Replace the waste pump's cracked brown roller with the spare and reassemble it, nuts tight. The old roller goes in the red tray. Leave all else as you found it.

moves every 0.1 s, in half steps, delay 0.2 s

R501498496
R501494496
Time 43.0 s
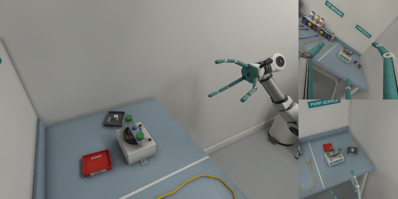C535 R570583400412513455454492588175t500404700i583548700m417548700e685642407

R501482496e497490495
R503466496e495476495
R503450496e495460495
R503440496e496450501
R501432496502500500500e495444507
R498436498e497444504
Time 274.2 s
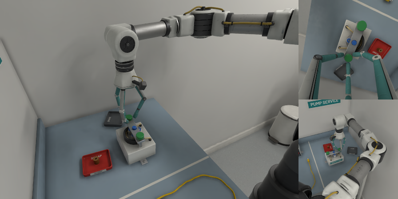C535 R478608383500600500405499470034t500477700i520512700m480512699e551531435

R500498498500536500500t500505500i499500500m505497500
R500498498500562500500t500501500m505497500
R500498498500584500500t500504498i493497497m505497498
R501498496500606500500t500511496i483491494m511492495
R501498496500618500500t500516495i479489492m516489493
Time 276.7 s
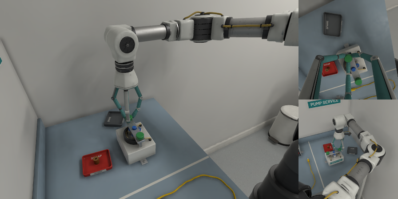C535 R478608383500600500587500451022t500483699i515508699m485509699e551536434

R502496498502510500500t500515495i482489493m518489493
Rt500517494i480487491m520488491
Rt500519493i477486490m523486490
Rt500520493i476485489m524485489
R502498498500506500500
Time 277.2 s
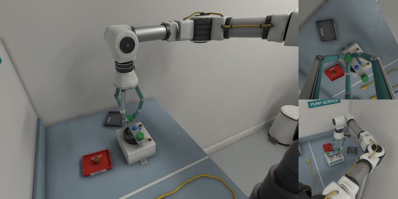C535 R478608383500600500576500435022t500483699i515508699m485509699e551536434

R502498498500520500500
R502498498500532500500
R502496498500538500500
R502496498500540500500
R502496498500542500500
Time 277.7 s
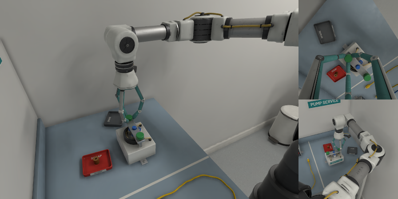C535 R478608383500600500568500427021t500484699i515508699m485509699e551536434

R502496498500542500500
R502496498500542500500
R502496498500540500500
R502496498500540500500
R502496498500542500500
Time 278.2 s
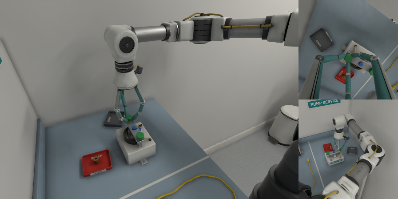C535 R478608383500600500543500410022t500484699i515508699m485509699e551537434

R503498496500542500500
R503498496502542500500
R503496496502542500500i475487489m522483489
R502496498500542500500
R502496498500542500500t500519494i474488490m521481490
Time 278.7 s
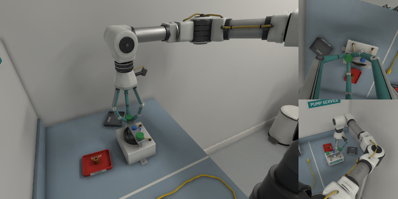C535 R478608383500600500514500401022t500484699i516507699m486510699e551538434

R504496499500542500500
R505496497500542500500i473489490m520480490
R505498497500542500500
R505498497500542500500i472490489
R503496496500536500500
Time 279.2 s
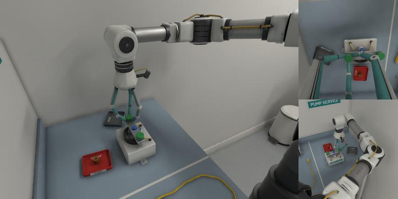C535 R478608383500600500484500401022t500484699i517506700m487510699e551538434

R500496498500528500500i472493489m519477489
R500496498500520500500i472494490m518475489
R502496498500516500500i471496490m518474489
R503496496500514502500i470496490m521479489
R501498496500514500500
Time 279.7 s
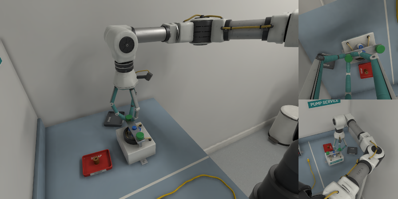C535 R478608383500600500463500407021t500484699i517505699m485508699e551539434

R501498496500514500500i469496489m522480489
R501496496502516500500
R501496496502516500500t501518494i468498489
R501496496500516500500
R501498496500514500500
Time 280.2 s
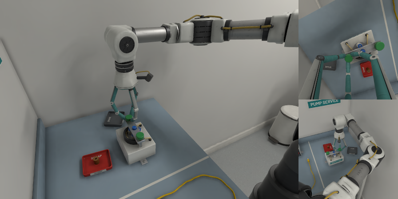C535 R478608383500600500454500411021t500485699i517505699m485508699e551539434

R501498496500500500500i467499489m521480489
hold
Rt501517494i467500489
hold
Rt501517494i467501489
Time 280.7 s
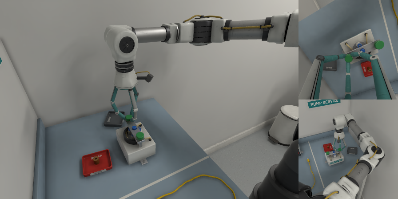C535 R478608383500600500452500412021t500485699i517505700m485508699e551539433

Rt501516494i469498489m521482489
Rt500508498i486498496m510490496
R501496496t500499500i500499500m500499500
Rt500499500i501501500m499500500
Rt500499500i501502500m498501500
Rt500499500i501502500m498501500
Rt500498500i502502500m497501500
Rt500490500i506506500m493504500
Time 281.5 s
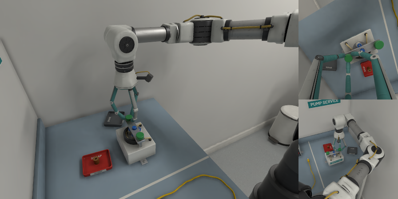C535 R478608383500600500452500412026t500482699i519506700m483510700e551539433

Rt500485500i510509500m489507500
Rt500483500i513511500m486508500
Rt500483500i514510500m485509500
Rt500484500i514510499m485509499
Rt500488500i511507499
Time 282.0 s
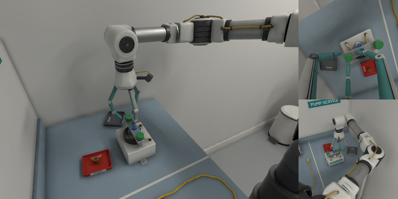C535 R478608383500600500452500413054t500466699i529515700m471517700e551539433

Ri507505500m494504500
Ri507505500
Ri507505500
Ri508506501
R503488496i509506501
R503472496i509507501
R505452497497498506500i509507501
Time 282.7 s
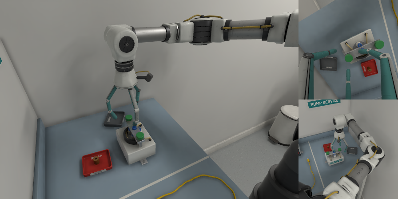C535 R478608383500600500451500413087t500449699i540523699m455526700e551539433

R508436497490494513500i502502500
R514432502483490522500i497497500
R520434503476486529500i495496499
R525442506473486534500
R530446504472484536500i498499500
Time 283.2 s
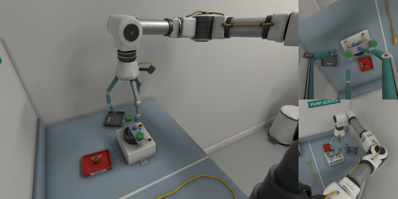C535 R478598383494600496454493411093t500449699i548528700m455526700e554536438

R532450503472484538500
R534450501472484538500
R536454501474484539500
R538454501474486539500
R540456502476486541500
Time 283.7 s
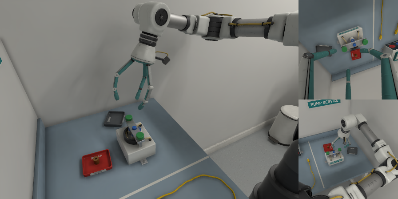C535 R482588383472593477468468411090t500449699i544526700m455526700e572540455

R542458502476486541500
R542460500478488537500
R538464500484492528500
R529472496489494519500
hold
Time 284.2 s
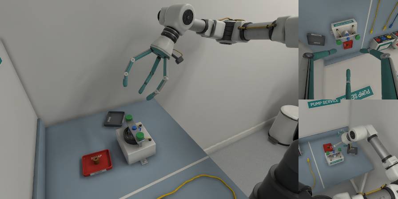C535 R489577383448573456492445417090t500449699i544526700m455526700e594548466

R505492495
hold
hold
hold
hold
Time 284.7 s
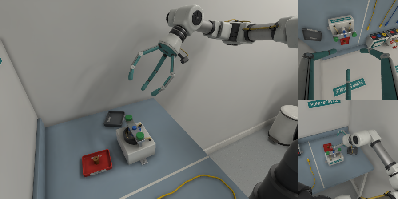C535 R492573382444567451499441420090t500449699i544526700m455526700e601549468

hold
hold
hold
hold
hold
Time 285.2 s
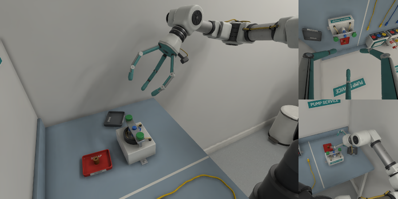C535 R492573382444567451499441420090t500449699i544526700m455526700e601549468

hold
hold
hold
hold
hold
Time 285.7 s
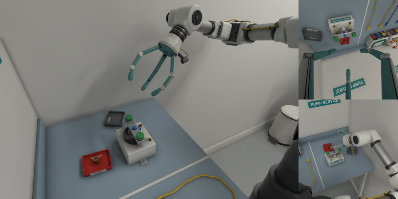C535 R492573382444567451499441420090t500449699i544526700m455526700e601549468

done
